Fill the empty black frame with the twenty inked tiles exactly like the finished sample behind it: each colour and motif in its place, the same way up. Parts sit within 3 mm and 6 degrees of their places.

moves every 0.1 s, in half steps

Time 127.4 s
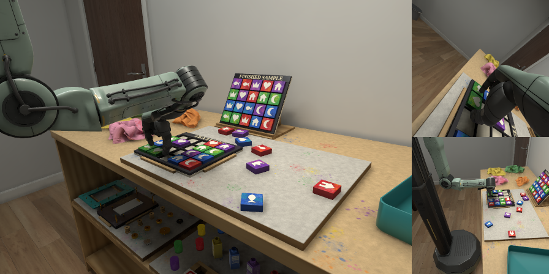C520 R459572441492597522430479568032t519521649i519592650m508552584r487549574e421520359

R516474503500504500500m500500505r500499505
R542480513496510499500
R571490523492518498500m500500502
R602496531490526498500r500500501
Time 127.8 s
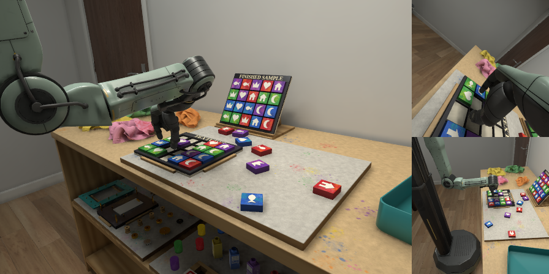C520 R468568443494598520435481574033t519520649i519592650m508552589r487548579e426520362

R621498537488530498500
R629498539486532497500
R631498539486534497500
R631498539488534498500
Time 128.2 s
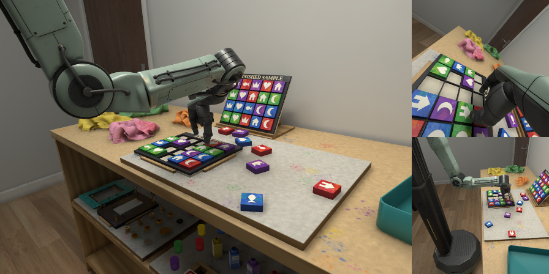C520 R495568452498599511455490589033t519520649i519592650m508552589r487548580e443516374

R629500539488534498500
R619502537488530498500
R604506532490526498500
R573506523494518499500
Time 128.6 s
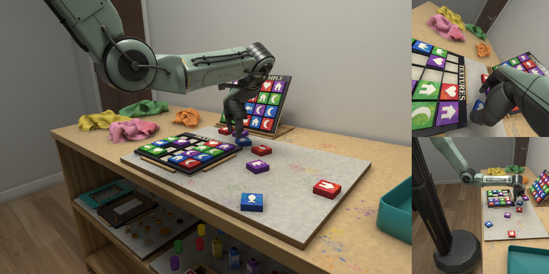C520 R522569459499600502476498597033t519520649i519592650m508552589r487548580e462506384

R540504512496512497500
R515502505
hold
hold
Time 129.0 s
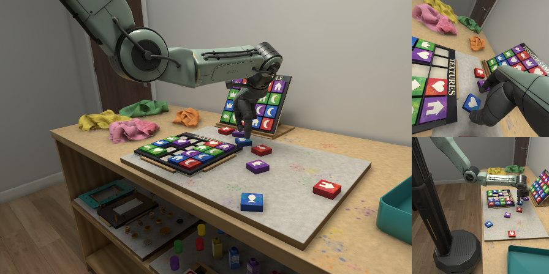C520 R527569461500600500481500598033t519520649i519592650m508552589r487548580e466504387

hold
hold
hold
hold
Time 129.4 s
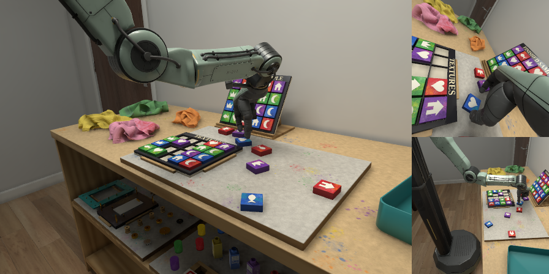C520 R527569461500600500481500598033t519520649i519592650m508552589r487548580e465504386

R498500500
hold
hold
R500514500
R500528500
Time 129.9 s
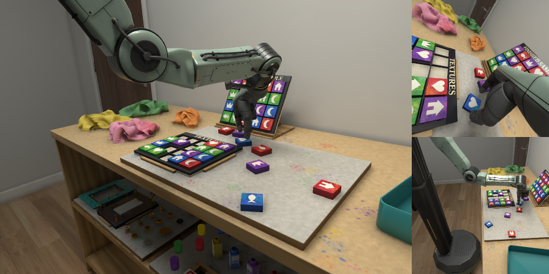C520 R527570461500600500481500598033t519520649i519592650m508552589r487548580e465504387

R500532500
R500528500t500502500i500498500
R500518500500500500500t500505500i500495500
R500508500i500495500
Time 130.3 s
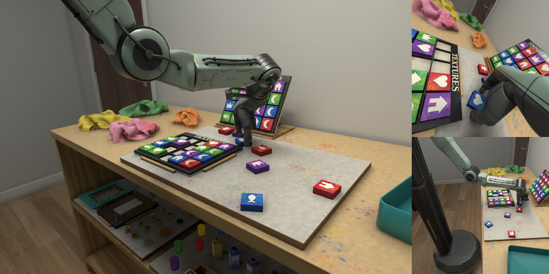C520 R527576461500600500481500598031t520522649i520590650m508552589r487548580e466503387

Rt500504500i500495500
Rt500504500i500496500
Rt500502500
R500498500t500504499i500495499m500500497r500500497
R500488500m500499496r500500496
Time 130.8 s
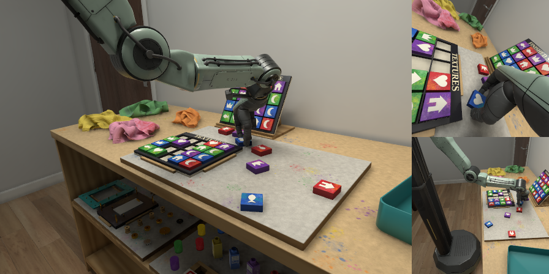C520 R527576461500600500481500598025t520525649i519586650m508552588r487549578e466503387

R500476500t500505499i501493499
R496464499500504500500i501494499m500500496r500500497
R490458498498510502500m500500496r500500497
R476468497498526502500t500506499r500500497
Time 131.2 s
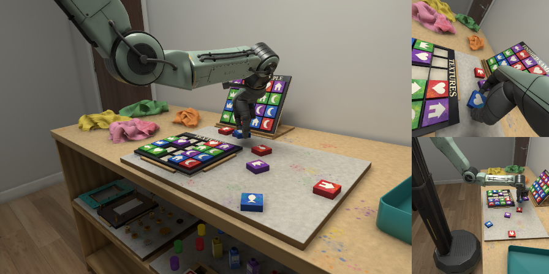C520 R526568461500600499487501599024t519525648i520585650m508552583r487549574e463505386

R462484494496544501500m500501497r500501497
R453496492496554501500
R453498492496558501500
R453500492495558503500
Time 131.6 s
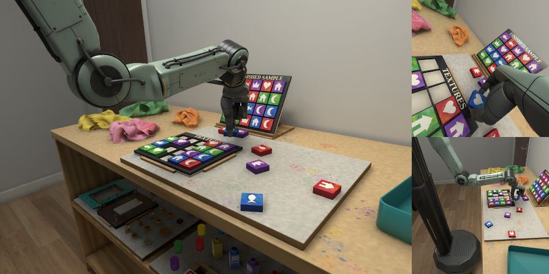C520 R515567459498600496528504596025t519525648i520585650m508553580r487550571e447514379

R455502493497556504500
R455502493497554504500
R455500493497554504500
R455500493497554504500
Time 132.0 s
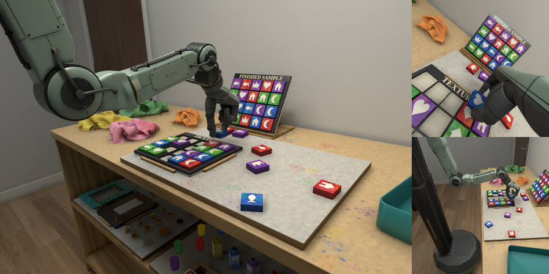C520 R505567457493600497565507576025t519525648i520585650m508553580r487550571e434518373

R455502493497554504500
R457500493497554505500
R455500491497556505500
R453500490499558506500
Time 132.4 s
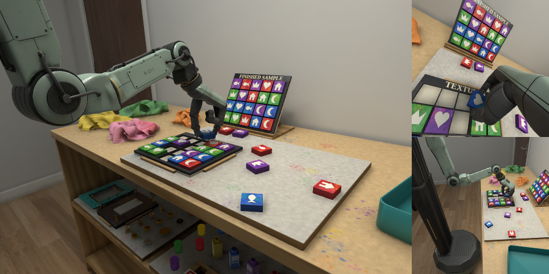C520 R495567455489599499590511542025t519525648i520585650m508553580r487550571e427519369

R451502492499558506500
R451502492499560506500
R449502489501562506500
R447502489500564508500
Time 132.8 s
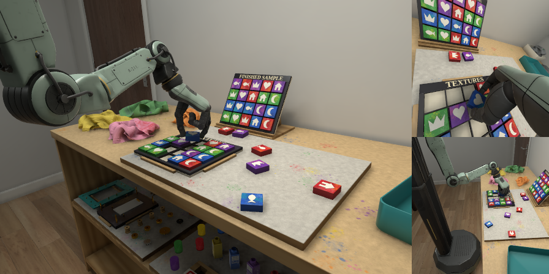C520 R484567453486599506599514497025t519525648i520585650m508553580r487550571e424519369

R445500489500566508500
R443500488500566508500
R443504490503566507500
R443506490503566507500t501505499i500495499
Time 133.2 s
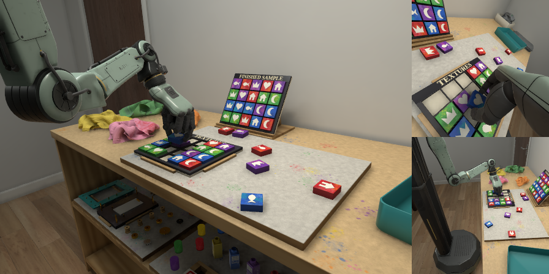C520 R472567450488598516584518449025t519525648i520585650m508553580r487550571e423519372

R457506491501550506500
R475504495501530504500
R488502498499514504500
R496502499
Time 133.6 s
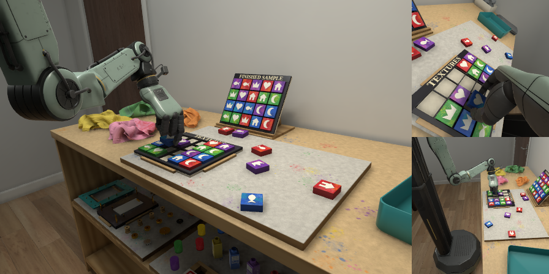C520 R467568449490598519571520433025t520525648i520585650m508553580r487550571e423519374

hold
hold
R500512500500498502500
R500522500502498502500
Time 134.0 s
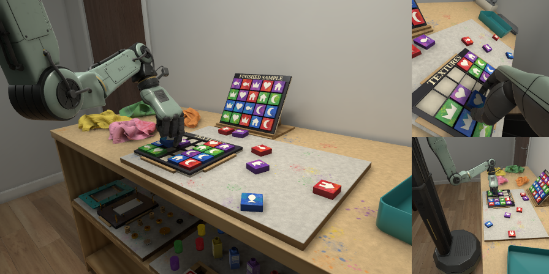C520 R467570449489598519572521434025t520525648i520585650m508553580r487550571e423519375

R498520500
R498512500
R500508498
R501504496
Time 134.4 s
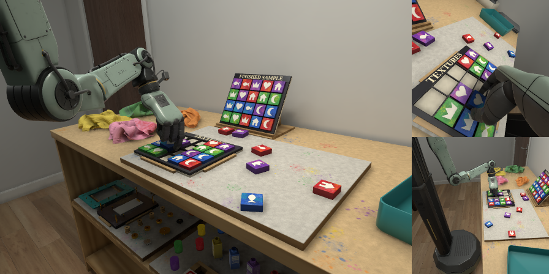C520 R467573449489597519572521434025t520525648i520585650m508553580r487550571e423519374

R498504498
R500504500
hold
R500500502
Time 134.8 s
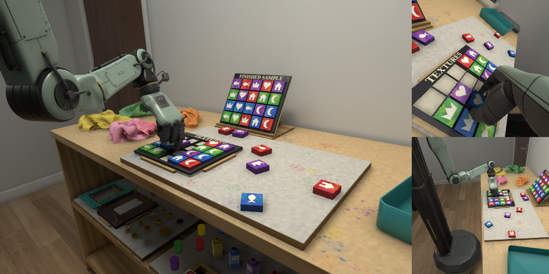C520 R467573449489597519572521434025t520525648i520585650m508553580r487550571e423519373

hold
R500500500
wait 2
Rt500503500i500497500
Rt500501500i500500501
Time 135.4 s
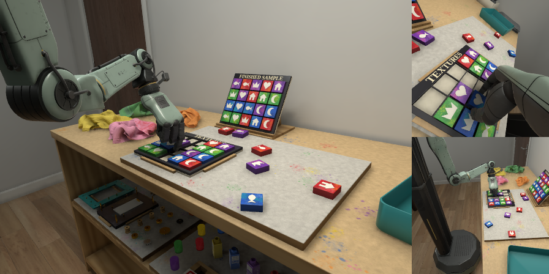C520 R467573449489597519572521434025t520525648i519586650m508553580r487550571e423519373

Rt500499500i500501500
hold
Rt500498500i500501499
hold
